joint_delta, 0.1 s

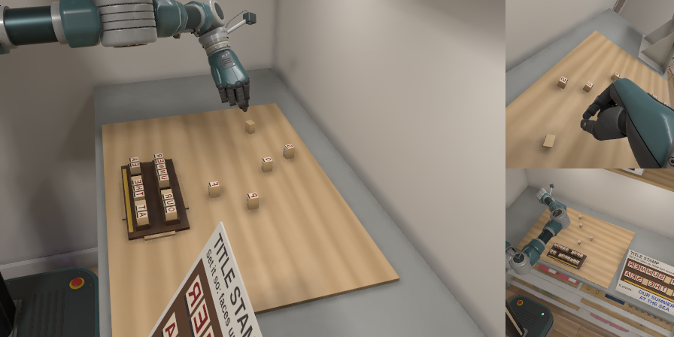R joints 94 10 -110 69 -109 97 -34, 650 -55 116, 18 3 -98, 12 -99 -1, 0, tips 15 39 125, 17 53 126, 6 44 74, -10 40 66, -22 39 59. Torso joints 676. Base. Camera 390 -1030 643, 23 78 -58, 96 -27 1

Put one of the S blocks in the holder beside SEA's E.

R498496498496495495498502t500493499i498509500m500500500r500500500l500500500 B500500500
